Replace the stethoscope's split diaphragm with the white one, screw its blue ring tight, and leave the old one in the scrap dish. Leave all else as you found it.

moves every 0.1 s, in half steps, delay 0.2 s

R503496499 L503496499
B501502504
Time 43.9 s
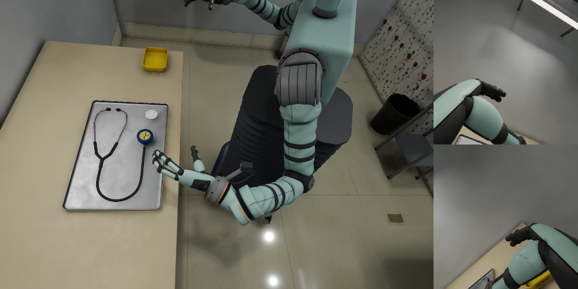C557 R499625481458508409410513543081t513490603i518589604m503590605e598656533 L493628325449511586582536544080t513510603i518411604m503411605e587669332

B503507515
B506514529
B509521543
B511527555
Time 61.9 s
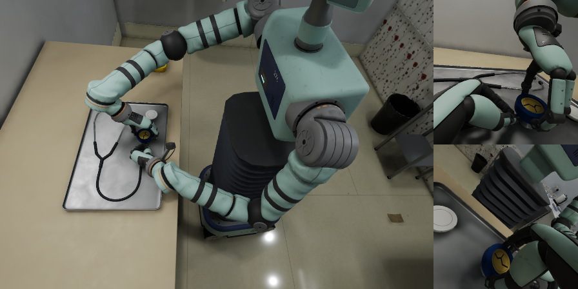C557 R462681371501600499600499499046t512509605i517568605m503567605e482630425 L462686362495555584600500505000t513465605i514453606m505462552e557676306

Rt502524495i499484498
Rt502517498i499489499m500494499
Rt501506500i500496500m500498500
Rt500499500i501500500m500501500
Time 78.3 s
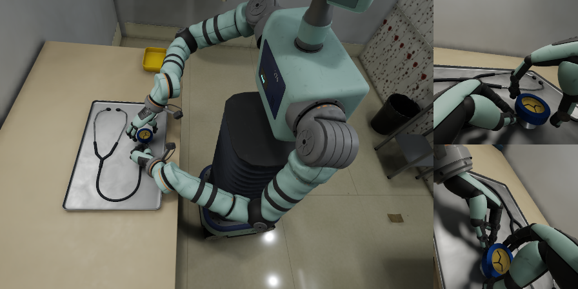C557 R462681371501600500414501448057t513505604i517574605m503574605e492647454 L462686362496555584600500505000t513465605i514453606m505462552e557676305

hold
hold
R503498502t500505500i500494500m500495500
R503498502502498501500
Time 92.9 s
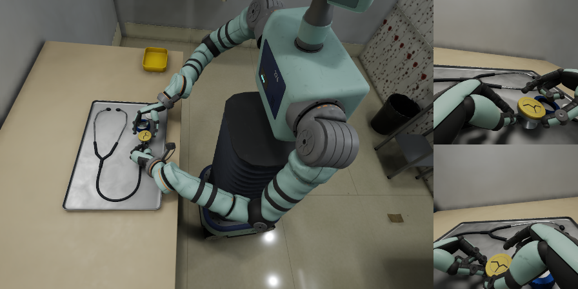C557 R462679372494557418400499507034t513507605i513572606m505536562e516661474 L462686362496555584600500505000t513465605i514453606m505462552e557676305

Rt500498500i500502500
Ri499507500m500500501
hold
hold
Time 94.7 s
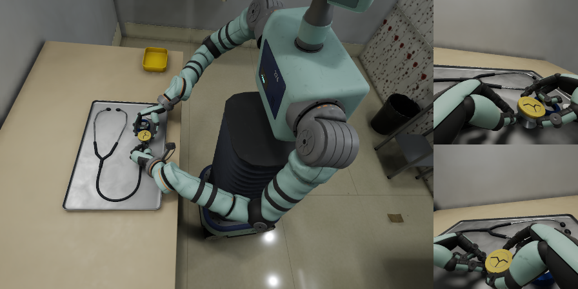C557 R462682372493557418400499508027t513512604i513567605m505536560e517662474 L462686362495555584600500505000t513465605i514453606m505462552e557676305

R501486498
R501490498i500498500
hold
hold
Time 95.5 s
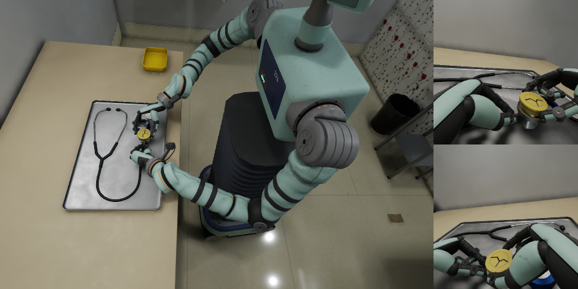C557 R462678372493557418400499508026t513513605i513567605m505536560e516661474 L462686362496555584600500505000t513465605i514453606m505462552e557676305

R498476599506536494500e542496542
R496480612507542493500e548496543
R495486618507544493500e549494542
R495492618509544494500e550492537
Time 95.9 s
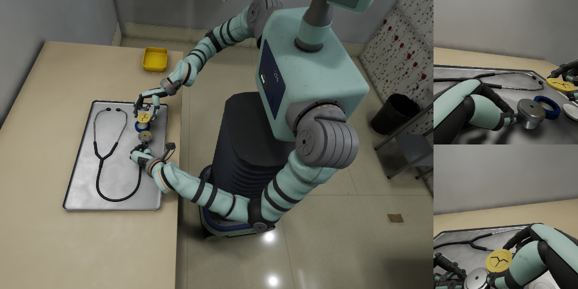C557 R460672387481560423403502525026t513513605i513567605m505536560e520659482 L462686362496555584600500505000t513465605i514453606m505462552e557676305

R494496620510546492500e548492533
R494500620510546492500e546492528
R495504618509546494500e545496522
R495506618509546494500e553516503
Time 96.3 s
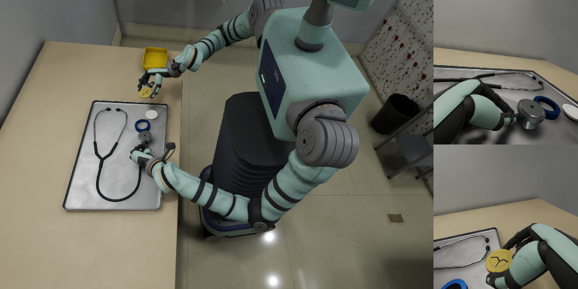C557 R458670413461566436417505555026t513513605i513567605m505536560e531656491 L462686362496555584600500505000t513465605i514453606m505462552e557676305

R494508620510546492500
R492510619510546492500e542524487
R492510614509544494500e536528478
R494510608509542494500e524520482
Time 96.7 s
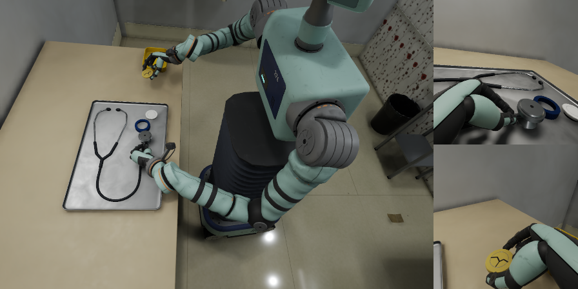C557 R456671436448571453436505577026t513513605i513567605m505536560e542657494 L462686362496555584600500505000t513465605i514453606m505462552e557676305

R494508597509538494500e511516483
R496506583506534494500e507524471
R497506567505528496500e503522473
R498504551505520496500
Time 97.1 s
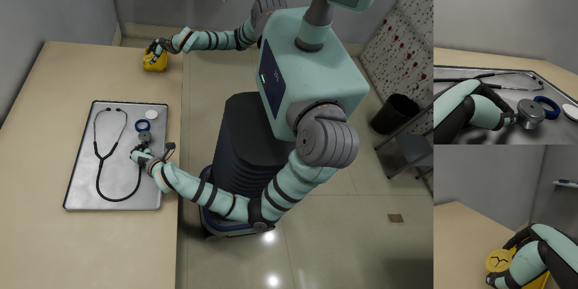C557 R454674461441576474463502593026t513513605i513567605m505536560e548661491 L462686362496555584600500505000t513465605i514453606m505462552e557676305

R500500529504512498500 Li510543468
hold
hold
hold
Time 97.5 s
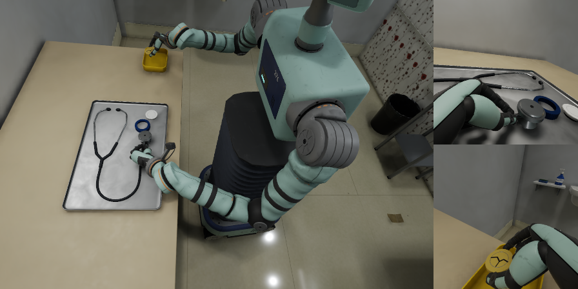C557 R453675475440579487480501598026t513513605i513567605m505536560e548664487 L462686362496555584600500505000t513465605i514453606m505462552e557676305

R507510500
R514524500
R513530499
R507530500
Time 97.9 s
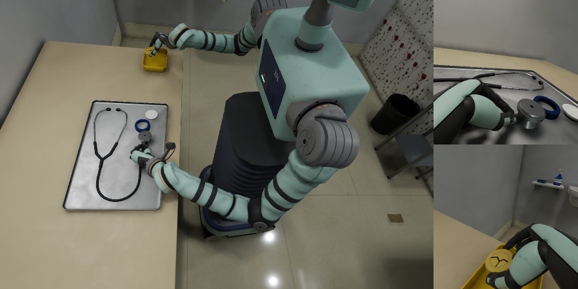C557 R453676475440579489481500598026t513513605i513567605m505536560e549664487 L462686362496555584600500505000t513465605i514453606m505462552e557676305

R504526501e507496507
R503522499
R503516499
R503510499
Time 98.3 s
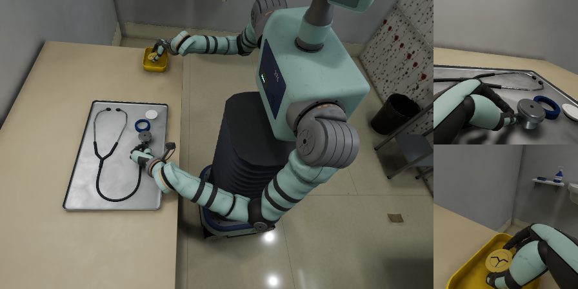C557 R455683475440579489481500598026t513513605i513567605m505536560e552664488 L462686362496555584600500505000t513465605i514453606m505462552e557676305

R503504499
hold
R501498498
hold
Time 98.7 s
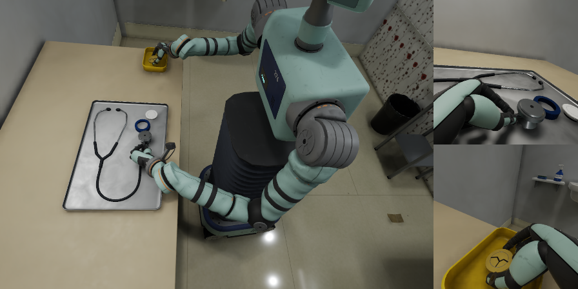C557 R455687476440579489481500598026t513513605i513567605m505536560e553664488 L462686362496555584600500505000t513465605i514453606m505462552e557676305

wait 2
Rt499501500i500499500
Rt500499500i500499500
Ri500501500
Rt500498500i500502500
Rt500497500i500503500
R503494499t500496500i500503500
R503476499t499492500i500505500m500500501
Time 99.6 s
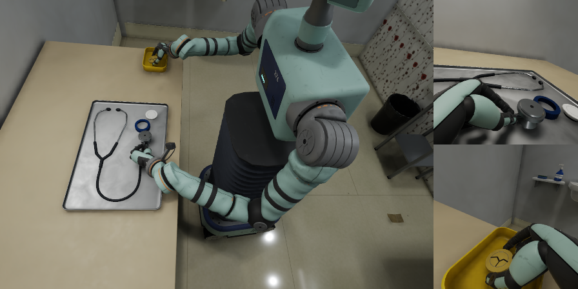C557 R455687475440579488481500598028t513512604i513568605m505536560e553664488 L462686362496555584600500505000t513465605i514453606m505462552e557676305

R504454498t499494500m500500502
R508434488499494502500e493494507
R511424472497482505500t500499500e494486517
R512444434493458507500e508474532
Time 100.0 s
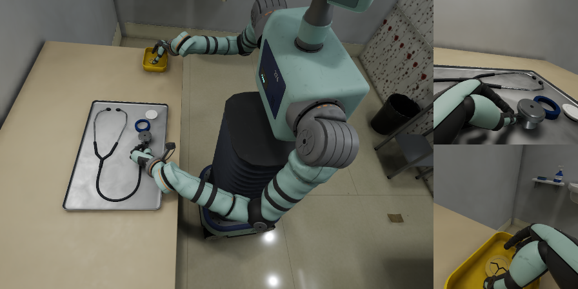C557 R455682475440579488481500598036t513506605i513573605m505536561e552664487 L462686362496555584600500505000t513465605i514453606m505462552e557676305

R511472395488436511500e515462543
R512486379487426513500e511454545
R511492373487424513500e498456539
R510496371485426512500e483464530
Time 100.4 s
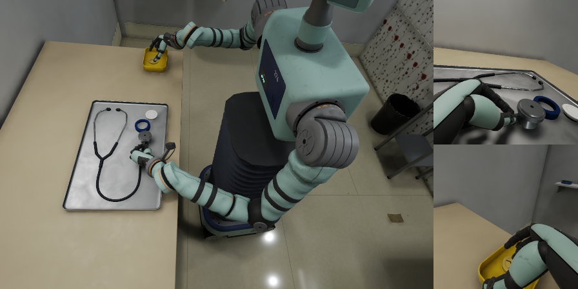C557 R457671461442575467454503589038t513505605i513574605m505536562e553659494 L462686362496555584600500505000t513465605i514453606m505462552e557676305

R509502372485428512500e466476519
R510510375488434511500e455490504
R509516380489444510500e446500491
R508518393490454508500e446508484
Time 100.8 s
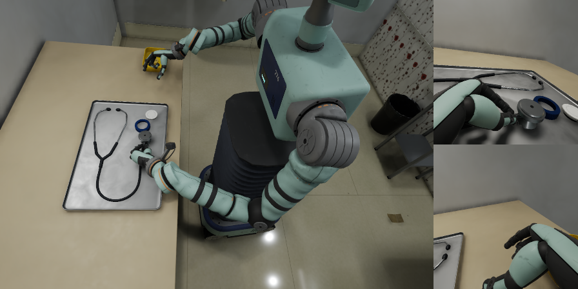C557 R460670432464566434414504551038t513505605i513574605m505536562e550652499 L462686362496555584600500505000t513465605i514453606m505462552e557676305

R508520407491462506500e449510479
R508518426494470506500
R505512444495478504500
R504506469497488501500
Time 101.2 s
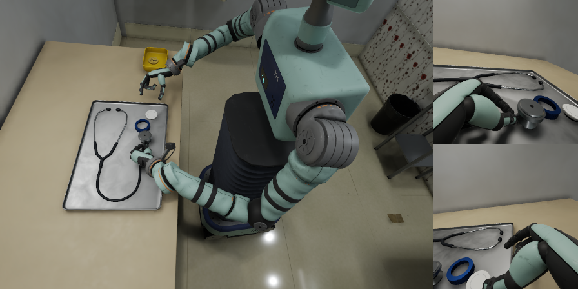C557 R462675408486559421402501518038t513505605i513574605m505536562e539654496 L462686362496555584600500505000t513465605i514453606m505462552e557676305

R502500489500496500500
hold
hold
R502512497
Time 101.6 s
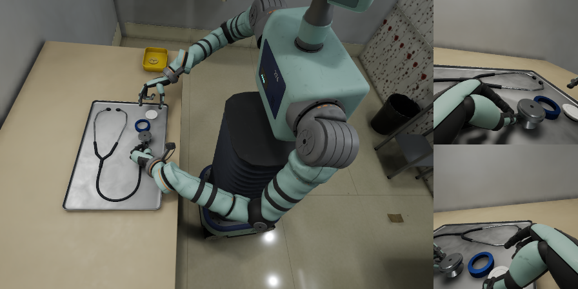C557 R463676401493557418400499508038t513505605i513574605m505536562e534655493 L462686362496555584600500505000t513465605i514453606m505462552e557676305

R502526494
R503528492
R503524495
R502522497
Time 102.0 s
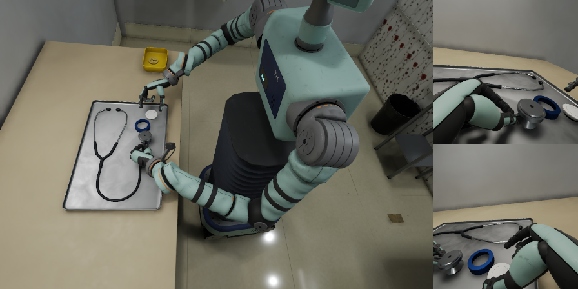C557 R463679400493557418400499508038t513505605i513574605m505536562e535656492 L462686362496555584600500505000t513465605i514453606m505462552e557676305

R502518497
R502514497
R501510498
hold
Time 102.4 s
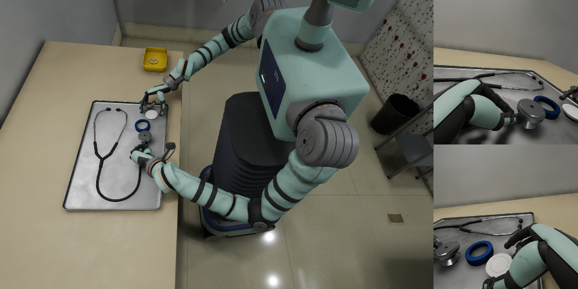C557 R463685399493557418400499508038t513505605i513574605m505536562e536659490 L462686362496555584600500505000t513465605i514453606m505462552e557676305

hold
hold
Rt500505500i500494500
Rt500511500i500489500
Rt500502500i500497500
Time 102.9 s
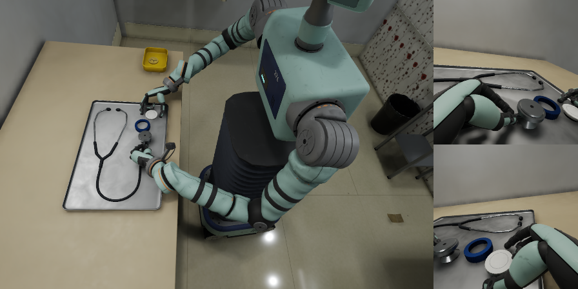C557 R463687399493557418400499508038t513505605i513574605m505536562e537659489 L462686362496555584600500505000t513465605i514453606m505462552e557676305

Rt500501500i500499500m500500499
Rt500502500i500496500m500500501
hold
Rt500504500
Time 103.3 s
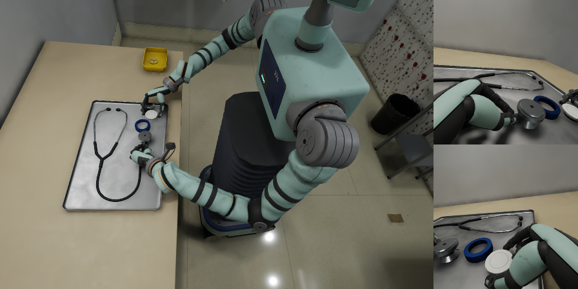C557 R463687399493557418400499508030t513510605i513568605m505536562e537659489 L462686362496555584600500505000t513465605i514453606m505462552e557676305

Rt500502500i500499500
Rm500500498
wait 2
R502494501i500497500m500500499
R502492501
R503488499
R503486499
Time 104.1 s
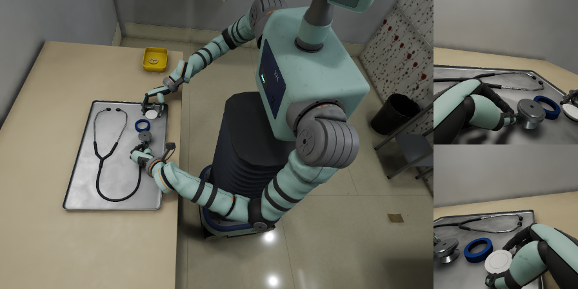C557 R463686399493557418400499508027t513511605i513565605m505536561e537659490 L462686362496555584600500505000t513465605i514453606m505462552e557676305

hold
hold
hold
R501480498
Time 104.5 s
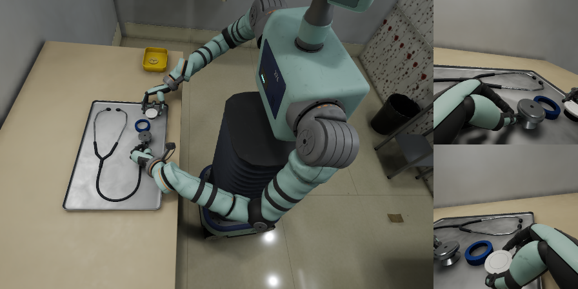C557 R463685399493558419400499508027t513511605i512565606m505536560e536659490 L462686362496555584600500505000t513465605i514453606m505462552e557676305

R502462494
R501460472
R499468447
R498480430e467530448
